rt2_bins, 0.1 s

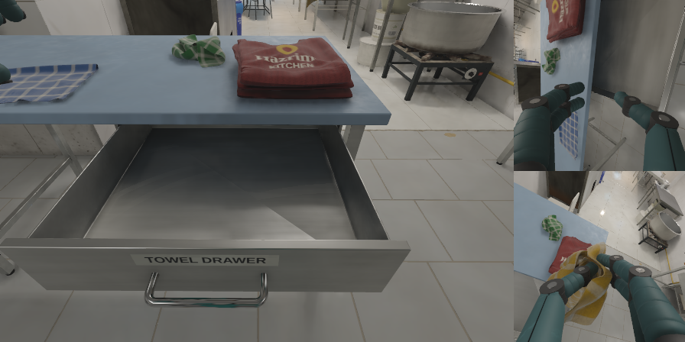R 619 -127 1381, 82 -4 -57, 26 -87 42, 0, tips 0 -9 146, 12 4 148, -12 6 147. L 435 231 1003, 68 -19 -71, -73 -6 -68, 40, tips 0 29 146, 12 -28 147, -12 -28 146. Base. Head 0 40. Camera 193 0 1055, 76 0 -64, 0 -100 0

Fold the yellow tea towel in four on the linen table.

0 128 128 128 128 128 128 254 128 128 128 128 128 128 128 128 128 128 128 128 128 128 128 174 128 128 128 128 128 128 128 128 128 128 130 128 128 128
